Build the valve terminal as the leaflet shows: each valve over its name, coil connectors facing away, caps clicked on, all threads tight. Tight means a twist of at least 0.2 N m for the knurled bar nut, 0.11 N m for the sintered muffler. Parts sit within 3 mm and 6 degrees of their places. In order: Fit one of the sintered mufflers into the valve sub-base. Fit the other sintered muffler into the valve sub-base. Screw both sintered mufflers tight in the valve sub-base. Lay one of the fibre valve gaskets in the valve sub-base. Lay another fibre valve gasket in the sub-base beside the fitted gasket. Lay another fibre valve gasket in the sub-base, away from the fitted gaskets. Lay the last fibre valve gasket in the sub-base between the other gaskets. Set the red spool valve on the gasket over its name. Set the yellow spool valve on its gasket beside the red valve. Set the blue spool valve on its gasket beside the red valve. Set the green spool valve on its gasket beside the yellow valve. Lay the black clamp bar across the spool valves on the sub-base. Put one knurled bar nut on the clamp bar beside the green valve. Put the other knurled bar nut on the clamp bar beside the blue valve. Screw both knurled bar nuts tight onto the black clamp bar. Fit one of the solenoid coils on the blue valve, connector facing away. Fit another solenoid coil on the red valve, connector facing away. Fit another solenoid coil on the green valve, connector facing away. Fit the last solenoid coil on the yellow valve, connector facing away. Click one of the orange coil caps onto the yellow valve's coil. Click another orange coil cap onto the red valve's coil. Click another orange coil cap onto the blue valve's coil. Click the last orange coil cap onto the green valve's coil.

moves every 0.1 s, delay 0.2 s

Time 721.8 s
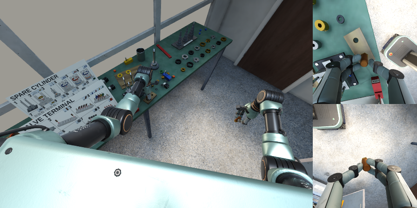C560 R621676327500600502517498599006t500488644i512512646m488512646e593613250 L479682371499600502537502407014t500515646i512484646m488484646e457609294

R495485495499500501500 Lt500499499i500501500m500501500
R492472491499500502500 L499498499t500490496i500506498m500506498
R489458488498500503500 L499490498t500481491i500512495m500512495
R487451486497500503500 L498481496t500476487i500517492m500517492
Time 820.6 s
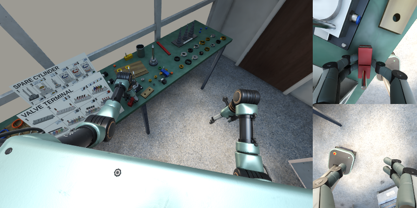C560 R585665319500600500598500519088t500447646i512552647m488552647e573624242 L451690367500600500591500458028t500522645i512477646m488477646e440615290

Li500497500
hold
hold
hold
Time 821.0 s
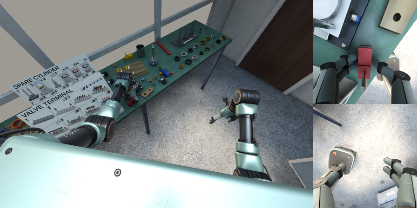C560 R585665319500600500598500519088t500447646i512552647m488552647e573624242 L451690367500600500591500458037t500528645i512473646m488473647e440615290

hold
L499496499
L500483499500499500500
L500470498500494500500t500505500i500495500m500495500
L502463495500476500500t500513500i500487500m500487500
L504464492500457500500t500521500i500479500m500479500
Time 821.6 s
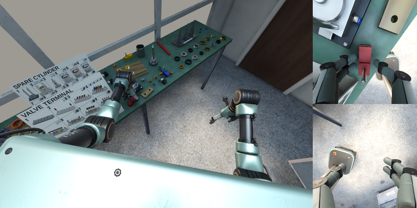C560 R585665319500600500598500519088t500447646i512552647m488552647e573624242 L451683367500600500592500461039t500529645i512472646m488473647e439616288

L504474492500448500500t500520500i500479500m500479500
L502485494500444500500i500486500
L499498498500444499500
L497507501500444499500
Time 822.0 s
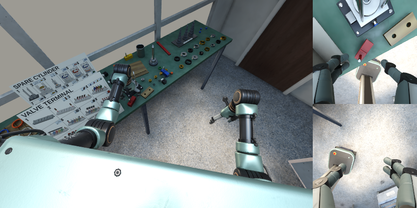C560 R585665319500600500598500519088t500447646i512552647m488552647e573624242 L452672365500600501595500531083t500551645i512451647m488450647e440618286

L496516505499448500500t500501500
L496520508500457500500
L497513505500475500500
hold
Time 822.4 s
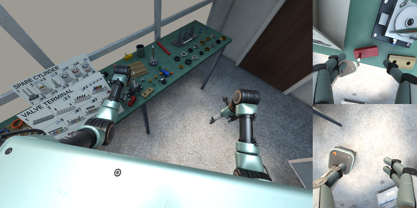C560 R585665319500600500598500519088t500447646i512552647m488552647e574624242 L451678367500600500548500588087t500552645i512449647m488448647e439616288

L500499499
hold
L500500499
L500508499
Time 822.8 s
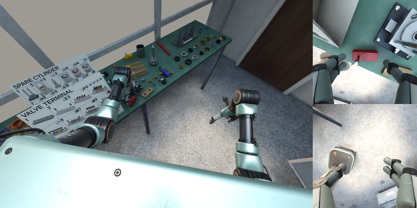C560 R585665319500600500598500519088t500447646i512552647m488552647e573624242 L451679367500600500541500591087t500553645i512449647m488448647e439616288

L500517499501500500500
L499521499
L499520499t500495500i500504500m500504500
L500513499t500487500i500512500m500512500
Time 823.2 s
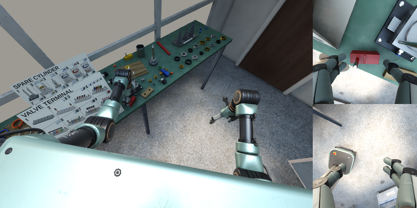C560 R585665319500600500598500519088t500447646i512552647m488552647e573624242 L451686367500600500542500591087t500553645i512449647m488448647e439616289

L500506499t500488500i500512500m500512500
Lt500499500i500501500m500501500
Lt500498500i500502500m500501500
Lt500493500i500505500m500504500
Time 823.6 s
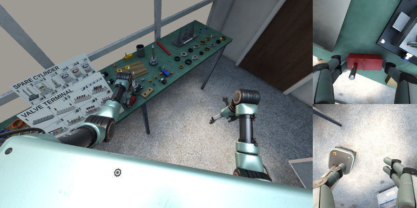C560 R585665319500600500598500519088t500447646i512552647m488552647e573624242 L451690367500600501542499591073t500546645i512455647m488455647e440615290

Lt500491500i500506500m500506500
Lt500488499i500510499m500510499
Li500511500
L500497498t500488499
L503484495500501500500m500510500
L506470491500504500500i500510499
L510460480500510500500
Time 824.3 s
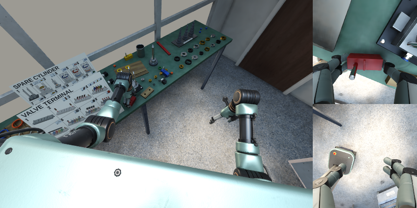C560 R585665319500600500598500519088t500447646i512552647m488552647e573624242 L451689367500600500542500591071t500544646i512456647m488456646e440616288

L511457467500517500500
L498466457500529500500
L479476450500543500500
L464486449499550501500
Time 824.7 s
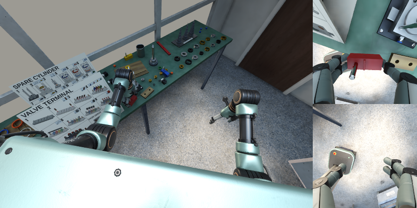C560 R585665319500600500598500519088t500447646i512552647m488552647e573624242 L454673357500600501559499581071t500544646i512456647m488456647e440623275

L459490450499553501500
L457490452499555500500
L459486456499556500500
L464477469500556500500
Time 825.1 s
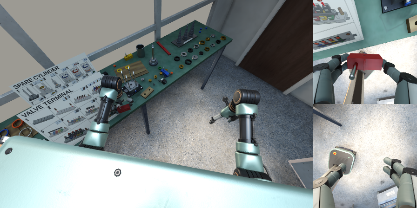C560 R585665319500600500598500519088t500447646i512552647m488552647e574624242 L440667335500600501598500519071t500544646i512456647m488456647e420626257

L468467482500557500500
L473458498499557501500
L477453508499557501500
L481454511499551500500
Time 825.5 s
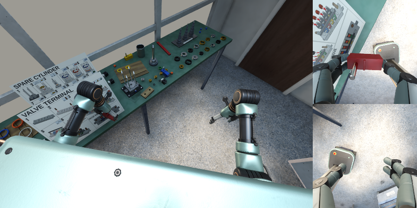C560 R586665319500600500598500519088t500447646i512552647m488552647e574624243 L425656325500600501580501440071t500544646i512456647m488456647e393615254

L485462509499540500500
L491476504500525500500
L497490500
hold
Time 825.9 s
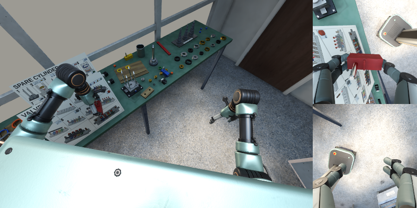C560 R586665319500600500598500519088t500447646i512552647m488552647e574624242 L417639329500600500524500403071t500544646i512456647m488456647e379601262

hold
hold
hold
B500500502
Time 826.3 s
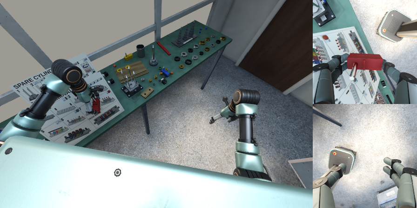C560 R586665319500600500598500519088t500447646i512552647m488552647e574624242 L417638329500600500521500402071t500544646i512456647m488456647e379601263

B500502511
B500504526
B501506540
B501507553
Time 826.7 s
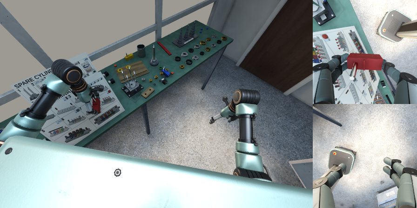C560 R585665319500600500598500519088t500447646i512552647m488552647e572624243 L417638329500600500521500402071t500544646i512456647m488456647e377601261

B501509563
B501510570
B501510572
B500510571
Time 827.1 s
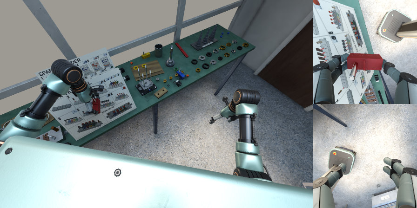C560 R585665319500600500598500519088t500447646i512552647m488552647e572624244 L417638329500600500521500402071t500544646i512456647m488456647e376601259

B500510570
B501509561
B501507552
B500505539
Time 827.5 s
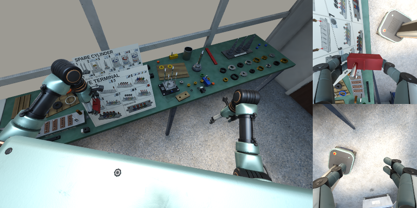C560 R586665319500600500598500519088t500447646i512552647m488552647e573624244 L417638329500600500521500402071t500544646i512456647m488456647e377601260

B500503523
B500501509
hold
hold
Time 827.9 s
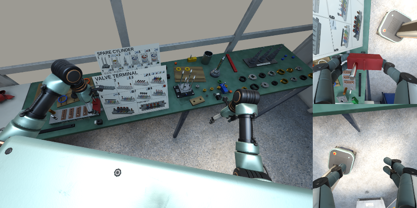C560 R586665319500600500598500519088t500447646i512552647m488552647e574624242 L417638329500600500521500402071t500544646i512456647m488456647e379601262

hold
hold
L497500499
L488506501
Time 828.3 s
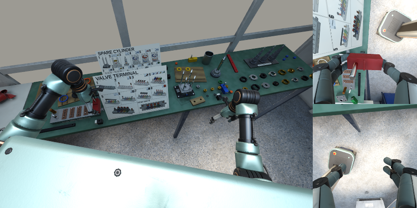C560 R585665319500600500598500519088t500447646i512552647m488552647e573624242 L417638329500600500521500402071t500544646i512456647m488456647e378601262

L476513504
L463520507
L456524508500500499500
L451527509
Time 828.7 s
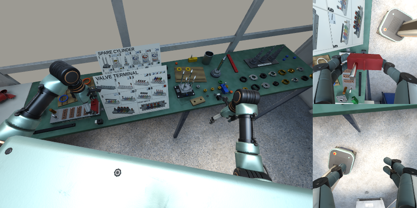C560 R585665319500600500598500519088t500447646i512552647m488552647e574624242 L410642330500600500521500402071t500544646i512456647m488456647e371593260

L452527510500500500500
L451527510500500500500
L453526510500500500500
L451527510
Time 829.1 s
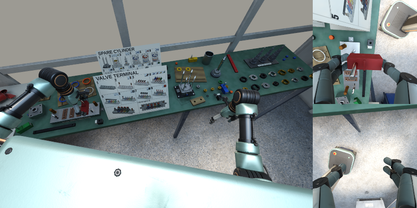C560 R586665319500600500598500519088t500447646i512552647m488552647e574624242 L389655335501600499521499402071t500544646i512456647m488456647e368587259

L452527510500500500500
L453526510
L455525510
L464521508
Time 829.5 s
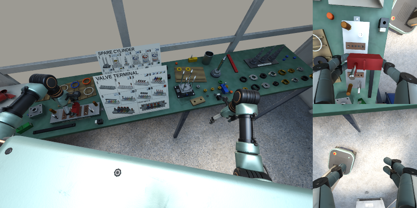C560 R586665319500600500598500519088t500447646i512552647m488552647e574624242 L368667340502600499521498402071t500544646i512456647m488456647e372593264

L473515505500500501500
L487506502
hold
hold
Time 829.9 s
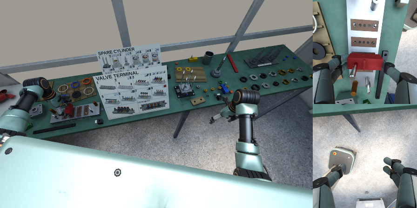C560 R586665319500600500598500519088t500447646i512552647m488552647e574624242 L353676343502600498521498402071t500544646i512456647m488456647e378596271

hold
L501498499
hold
L502498500
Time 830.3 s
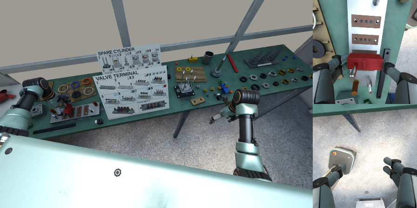C560 R586665319500600500598500519088t500447646i512552647m488552647e574624242 L353676343501600498521498402071t500544646i512456647m488456647e378596272

hold
hold
hold
L502500498
L503502498
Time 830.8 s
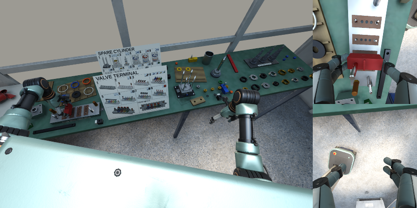C560 R586665319500600500598500519088t500447646i512552647m488552647e574624242 L353676343501600498521498402071t500544646i512456647m488456647e378596271

L502506498
L501509499
L501510499
L501509499
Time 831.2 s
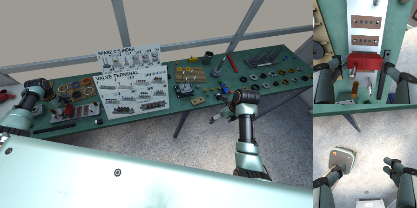C560 R586665319500600500598500519088t500447646i512552647m488552647e574624242 L353679343502600499521498402071t500544646i512456647m488456647e379598272

L501505499
L501501498
hold
hold
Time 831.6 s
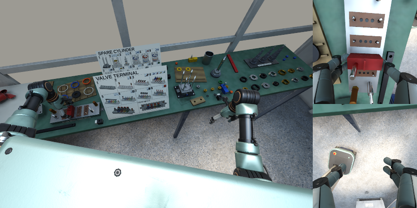C560 R586665319500600500598500519088t500447646i512552647m488552647e574624242 L353682343501600499521498402071t500544646i512456646m488456647e381599274

hold
L501499499t500492500i500506500m500506500
L501498499t500498500i500501500m500501500
Lt500501500i500499500m500499500
L501496498t500502500i500498500m500498500
L505484498t500503500i500496500m500496500
L511472496500499500500t500501500i500499500m500499500
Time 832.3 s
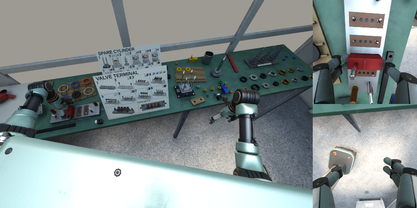C560 R586665319500600500598500519088t500447646i512552647m488552647e574624242 L353682343501600499521498402074t500546646i512455646m488455647e381599273

L530472491501498500500t500504500i500497500m500497500
L550479486501498500500t500503500
L560485484500498499500
L563485484500497499500
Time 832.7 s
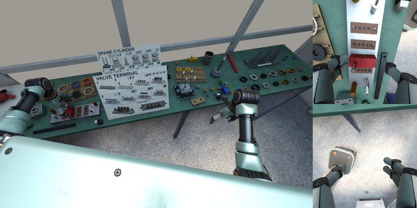C560 R586665319500600500598500519088t500447646i512552647m488552647e574624242 L362673341501600499523499403080t500549646i512452647m488452647e374595263

L564484484500497499500
L562484484500497499500
L562486484
L561488484501501499500
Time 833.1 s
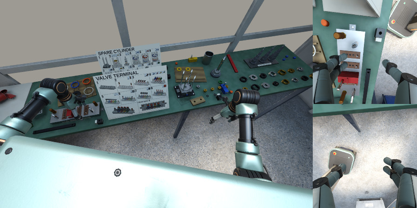C560 R586665319500600500598500519088t500447646i512552647m488552647e574624242 L389666334501600500527499404083t500550646i512451647m488451647e374597256

L561491483503507498500
L562497482505511497500
L560505486505508496500
L559512492504502496500
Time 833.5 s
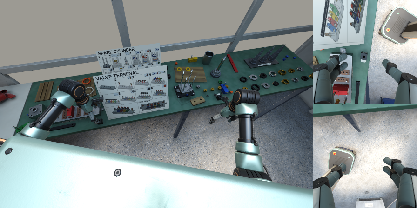C560 R586665319500600500598500519088t500447646i512552647m488552647e574624242 L415662328503600503521502402083t500550646i512451647m488451647e387611251

L551515498503498497500
L541514501502496498500
L525509501501496499500
hold
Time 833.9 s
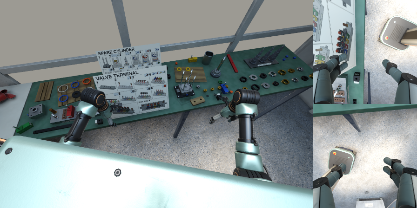C560 R585665319500600500598500519088t500447646i512552647m488552647e573624243 L438667325508599508519507402083t500550646i512451647m488451647e414625245

hold
hold
hold
hold
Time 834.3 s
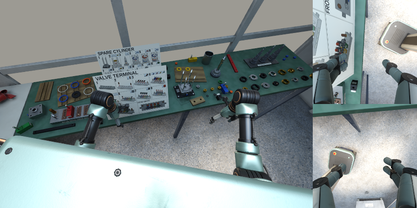C560 R585665319500600500598500519088t500447646i512552647m488552647e573624242 L442669326508599509522507403083t500550646i512451647m488451647e418626244

hold
L500500500
hold
hold
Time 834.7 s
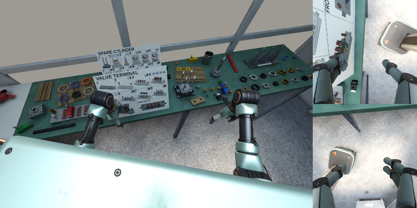C560 R585665319500600500598500519088t500447646i512552647m488552647e573624242 L442669326508599509522507403083t500550646i512451647m488451647e418626245

hold
B500499500
B502495499
B505487498
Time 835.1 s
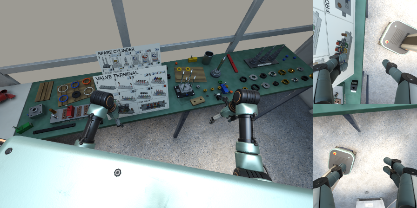C560 R586665319500600500598500519088t500447646i512552647m488552647e574624242 L442669326508599509522507403083t500550646i512451647m488451647e418626245

L501499499 B508479497
B512472496
B514466495
B517459495
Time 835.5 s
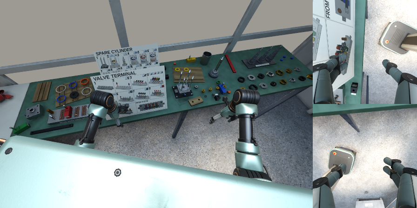C560 R586665320500600500598500519088t500447646i512552647m488552647e577624243 L443670326509599509522507403083t500550646i512451647m488451647e422626246

B519454494
B521449493
B522445492
B524439491
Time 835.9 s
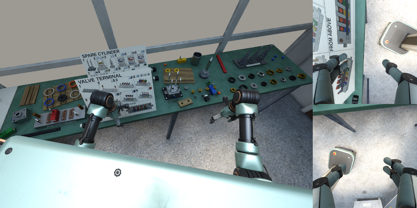C560 R586665319500600500598500519088t500447646i512552647m488552647e577624243 L442669326508599509522507403083t500550646i512451647m488451647e421626246

B525436491
B526434491
B526434491
B527432490
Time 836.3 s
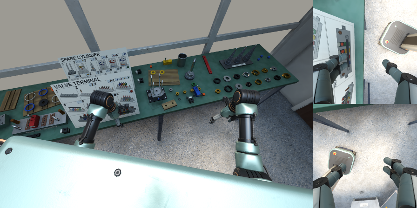C560 R586665319500600500598500519088t500447646i512552647m488552647e577624243 L442669326508599509522507403083t500550646i512451647m488451647e422626246

B527434490
B526436491
B525438491
B523441492
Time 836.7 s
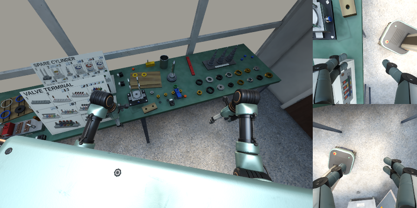C560 R585665319500600500598500519088t500447646i512552647m488552647e577624243 L442669326508599509522507403083t500550646i512451647m488451647e421626246

B522444492
B520449493
B519453493
B517459494
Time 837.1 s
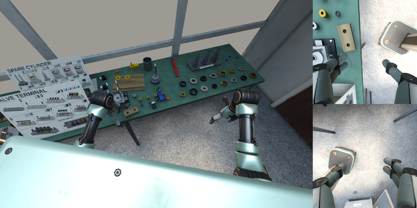C560 R585665319500600500598500519088t500447646i512552647m488552647e576624242 L442669326508599509522507403083t500550646i512451647m488451647e420626245

B514465495
B511473496
B508480497
B505487498
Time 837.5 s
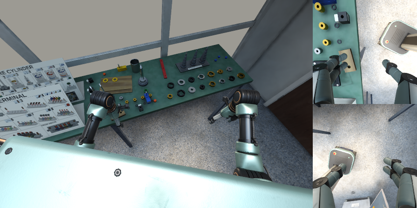C560 R585666319500600500598500519088t500447646i512552647m488552647e573624242 L441669325508599509522507403083t500550646i512451647m488451647e418626244

hold
hold
hold
hold
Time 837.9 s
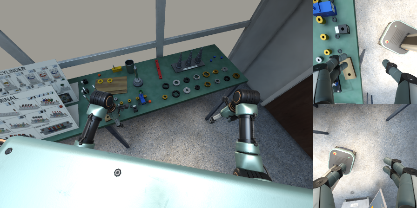C560 R585665319500600500598500519088t500447646i512552647m488552647e572624242 L441669326508599509522507403083t500550646i512451647m488451647e417626244

hold
hold
hold
hold
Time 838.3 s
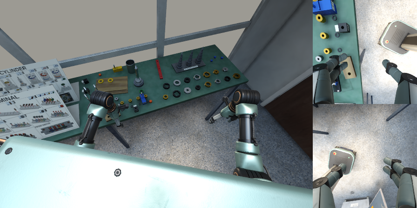C560 R586665319500600500598500519088t500447646i512552647m488552647e574624242 L442669326508599509522507403083t500550646i512451647m488451647e418626245

hold
L506500513499491499500
L513502529499483498500
L520503544499485499500
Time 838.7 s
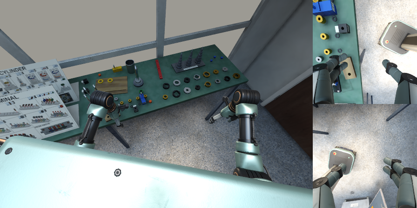C560 R585665319500600500598500519088t500447646i512552647m488552647e574624243 L442669326508599509523507403083t500550646i512451647m488451647e420627247

L524503552499491500500
L527503556500495500500
L526504556501497500500
L526504554501498500500
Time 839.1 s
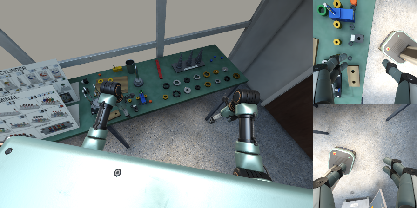C560 R585665319500600500598500519088t500447646i512552647m488552647e573624242 L451671346508599508542504409083t500550646i512451647m488451647e435626267

L526506551
L524512537501501500500
L520516522501502500500
L510511507501502500500
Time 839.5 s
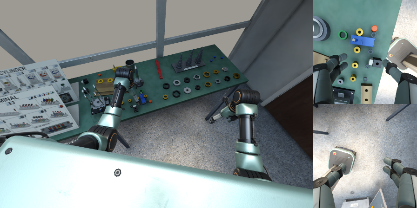C560 R585665319500600500598500519088t500447646i512552647m488552647e573624242 L463674369508599509544504410083t500550646i512451647m488451647e445617287

L503503500
hold
hold
hold
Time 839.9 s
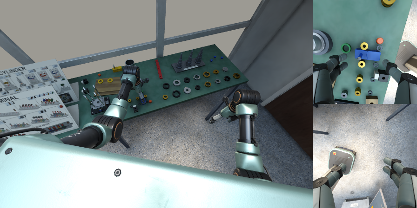C560 R585665319500600500598500519088t500447646i512552647m488552647e573624242 L467678372508599509541505409083t500550646i512451647m488451647e447615289

hold
L498499500
hold
hold
